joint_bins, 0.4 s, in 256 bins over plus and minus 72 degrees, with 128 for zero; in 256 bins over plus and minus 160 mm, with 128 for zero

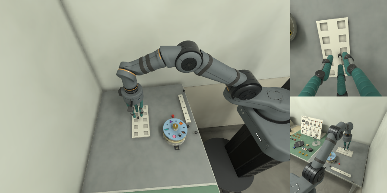R joints 23 -17 52 61 -23 80 25, 675 -111 73, -1 0 -100, 80 60 -1, 31. Torso joints 748. Base. Camera 597 338 711, 3 -67 -74, -100 5 -9

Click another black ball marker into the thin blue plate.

128 129 132 126 129 126 128 61 128 128 128 128
